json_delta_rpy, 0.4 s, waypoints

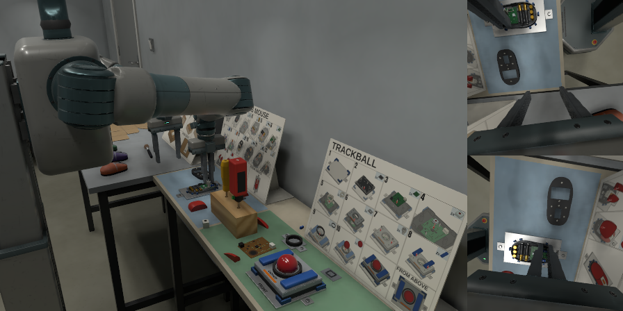R 501 233 30, -1 -1 -100, 100 0 -1, 12. L 410 426 73, 0 0 -100, -100 -4 0, 76. Base. Camera -13 -1050 656, 41 84 -36, 89 -45 -3

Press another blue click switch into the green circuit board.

{"right": {"position": {"x": -0.4, "y": -0.4, "z": -7.3}, "rotation": {"roll": 0.1, "pitch": 0.0, "yaw": 0.1}, "grip": 0.05}, "left": {"position": {"x": 0.6, "y": 0.3, "z": -0.5}}, "base": {"forward": 0.0, "left": -0.1, "turn_left": 0.0}}
